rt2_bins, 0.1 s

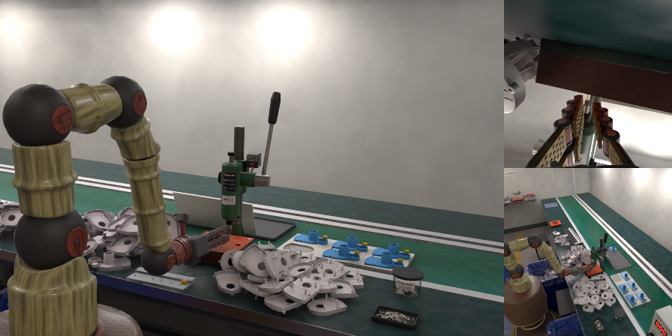R 661 -12 84, 100 -7 -4, 6 97 -23, 14. Base. Camera -725 -763 596, 89 42 -20, 43 -90 3

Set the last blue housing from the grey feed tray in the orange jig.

0 124 131 132 104 136 131 170 128 128 128
